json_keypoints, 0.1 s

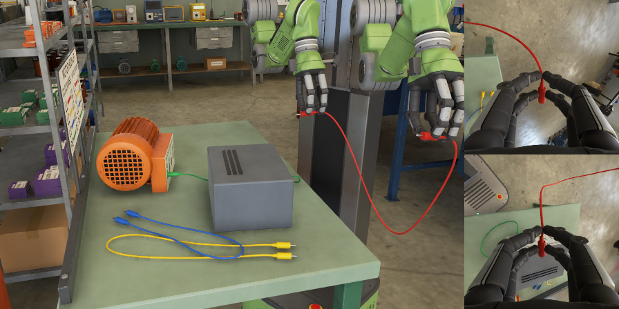R 286 164 245, 18 32 -93, 52 77 37, 0, tips 18 -6 147, 18 10 147, -18 12 146, -18 -12 146. L 434 534 305, 36 35 -86, 39 78 48, 0, tips 18 8 147, 18 -8 147, -18 -11 147, -18 13 147. Base. Camera 1205 794 558, -65 -66 -37, -71 70 -1
{"right": {"points": [265.0, 125.5, 356.3, 281.2, 156.5, 241.1, 291.6, 172.0, 248.5], "thumb": [18.3, -5.9, 147.2], "index": [18.4, 9.9, 147.4], "middle": [-18.4, 11.6, 145.8], "ring": [-18.4, -12.3, 146.0]}, "left": {"points": [390.8, 492.1, 408.2, 438.1, 542.2, 309.4, 430.3, 526.5, 299.8], "thumb": [18.5, 8.1, 147.4], "index": [18.4, -7.9, 147.4], "middle": [-18.4, -11.3, 146.6], "ring": [-18.4, 13.1, 146.6]}, "base": [0.0, 0.0, 0.000]}

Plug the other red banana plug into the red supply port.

{"right": {"points": [265.7, 128.3, 355.9, 281.9, 159.2, 240.7, 292.3, 174.6, 248.0], "thumb": [18.4, 4.8, 142.9], "index": [18.4, -5.8, 140.7], "middle": [-18.4, 0.5, 141.5], "ring": [-18.4, -1.3, 142.0]}, "left": {"points": [391.4, 495.1, 406.5, 438.9, 545.2, 307.9, 431.0, 529.3, 298.1], "thumb": [18.5, -2.9, 141.9], "index": [18.4, 8.4, 139.8], "middle": [-18.4, 2.2, 141.0], "ring": [-18.4, -0.5, 141.0]}, "base": [-28.9, -44.6, -0.071]}
